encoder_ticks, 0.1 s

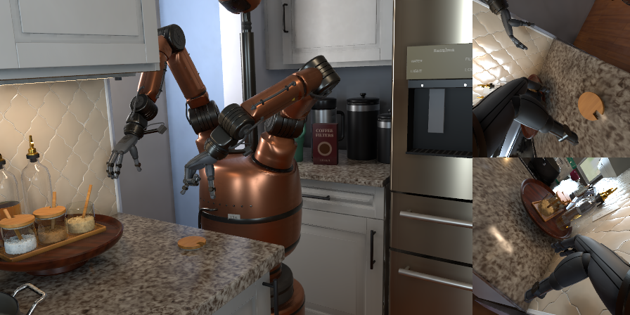R joints -32 23 -28 126 -99 11 98, 474 -140 1068, 0 0 -100, 100 0 0, 81, tips 13 -10 103, 18 89 104, 3 90 105, -11 90 102. L joints 44 44 50 93 -20 44 -91, 534 187 1056, 28 1 -96, -2 100 0, 61, tips 13 11 103, 13 -89 104, 5 -37 62, -8 -34 56. Torso joints 194. Camera 1434 947 1382, -80 -56 -20, -57 82 -5
1684,2306,1726,3480,923,2173,3160,81,13,-10,103,18,89,104,3,90,105,-11,90,102,2551,2554,2618,3102,1821,2548,1009,61,13,11,103,13,-89,104,5,-37,62,-8,-34,56,194

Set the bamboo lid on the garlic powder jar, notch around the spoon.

1684,2306,1726,3480,923,2172,3160,81,13,-10,103,18,89,104,3,90,105,-11,90,102,2547,2638,2652,3023,1790,2667,846,61,13,10,103,13,-89,104,5,-36,63,-8,-34,55,194
